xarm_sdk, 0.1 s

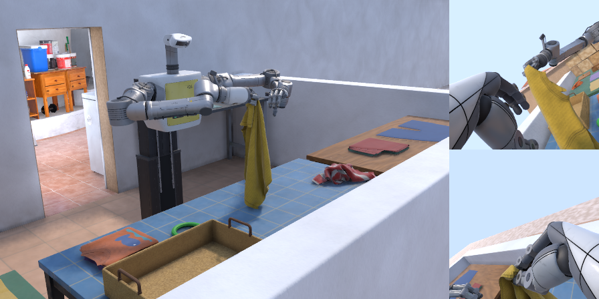R 636 -41 498, -16 92 -35, 97 21 10, 0, tips 17 40 135, 25 54 136, 10 56 137, -11 51 132. L 561 186 402, 32 -62 -71, -34 63 -70, 50, tips 13 -18 134, 25 -84 135, 7 -84 135, -11 -84 132. Base. Camera 1851 -1431 810, -68 68 -28, 71 70 -3
right.set_servo_cartesian([635.8, -41.5, 498.0, 164.6, -68.6, 116.5])
right.set_gripper_position(0)
right.move_thumb(16.7, 40.1, 135.2)
right.move_index(25.5, 53.6, 135.6)
right.move_middle(9.6, 55.7, 137.5)
right.move_ring(-11.0, 50.8, 131.6)
left.set_servo_cartesian([560.6, 186.2, 402.0, -135.3, -0.3, -152.2])
left.set_gripper_position(408)
left.move_thumb(13.2, -17.7, 133.9)
left.move_index(24.8, -83.5, 135.4)
left.move_middle(6.9, -83.7, 134.9)
left.move_ring(-11.2, -84.3, 131.6)
base.move(0.0, 0.0, 0.0)

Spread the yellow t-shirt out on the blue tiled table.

right.set_servo_cartesian([635.7, -43.8, 506.1, 165.2, -64.6, 121.4])
right.move_thumb(22.3, 81.0, 113.7)
right.move_index(18.4, 31.2, 123.8)
right.move_middle(4.9, 39.9, 128.9)
left.set_servo_cartesian([560.3, 186.6, 402.1, -135.3, -0.3, -152.2])
left.set_gripper_position(407)
left.move_thumb(13.5, -17.7, 133.9)
left.move_index(24.8, -83.4, 135.4)
left.move_middle(6.8, -83.4, 134.7)
left.move_ring(-11.5, -83.8, 131.7)
base.move(0.0, 0.2, 0.0)
